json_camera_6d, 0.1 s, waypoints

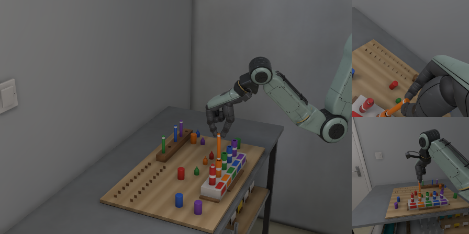R 146 51 1601, 0 92 40, -91 -17 39, 0, tips 19 41 148, 22 67 150, 8 54 76, -14 51 67. Base. Camera 899, 0 -92 -39
{"arm": {"position": [0.146, 0.051, 1.601], "rotation": [-0.421, 0.358, -0.834, -0.907, -0.167, 0.386], "gripper": 0.000, "thumb": [0.019, 0.041, 0.148], "index": [0.022, 0.067, 0.150], "middle": [0.008, 0.054, 0.076], "ring": [-0.014, 0.051, 0.067]}, "base": [0.000, 0.000, 0.000]}

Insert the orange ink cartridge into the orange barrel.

{"arm": {"position": [0.147, 0.054, 1.602], "rotation": [-0.422, 0.353, -0.835, -0.907, -0.169, 0.386], "gripper": 0.000, "thumb": [0.021, 0.053, 0.145], "index": [0.024, 0.055, 0.146], "middle": [0.008, 0.053, 0.076], "ring": [-0.014, 0.051, 0.067]}, "base": [0.000, 0.000, 0.000]}
